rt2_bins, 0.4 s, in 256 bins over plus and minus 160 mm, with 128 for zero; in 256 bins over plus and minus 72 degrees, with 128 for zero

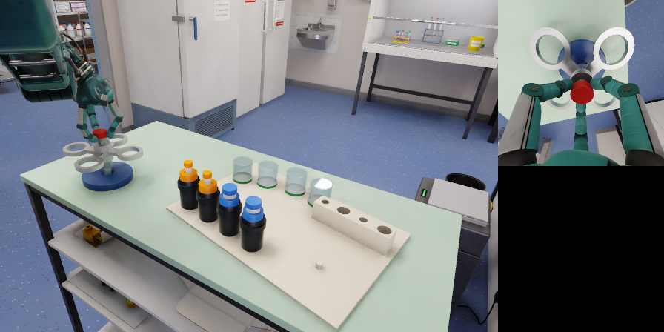R 457 375 144, 1 0 -100, -60 80 0, 31, tips 0 -23 151, 22 13 152, -20 12 152. Base. Camera -122 -372 528, 78 39 -48, 46 -89 3

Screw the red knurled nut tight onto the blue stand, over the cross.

0 128 128 128 128 128 203 192 128 125 129 130 129 129 126 129 128 128 128 128
